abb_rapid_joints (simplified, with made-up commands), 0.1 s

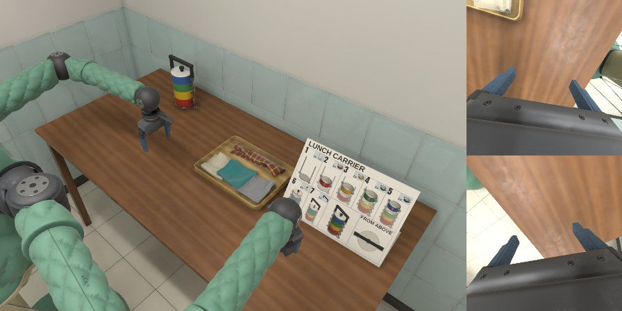R joints 85 112 -88 112 91 -86 -63, 410 -798 966, 1 0 -100, 89 -45 1, 108. L joints 87 18 -88 112 86 -92 -3, 611 -131 966, 1 1 -100, -99 12 -1, 107. Torso joints 639. Base. Camera -161 -1022 1931, 61 41 -68, 55 -83 -1
T_ROB_R: MoveAbsJ [85.2,112.1,-87.8,112.3,90.7,-86.2,-63.3], v10, fine, tool0;
T_ROB_R: g_MoveTo 108.0;
T_ROB_L: MoveAbsJ [86.7,17.9,-87.7,111.7,86.4,-92.4,-3.5], v10, fine, tool0;
T_ROB_L: g_MoveTo 107.4;
Set_torso [639.0];
Set_base [0.0,0.0,0.0];

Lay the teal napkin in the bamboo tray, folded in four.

T_ROB_R: MoveAbsJ [85.0,112.6,-87.5,111.9,90.8,-86.6,-63.9], v80, fine, tool0;
T_ROB_L: MoveAbsJ [86.7,18.3,-87.5,111.9,87.2,-92.8,-3.5], v40, fine, tool0;
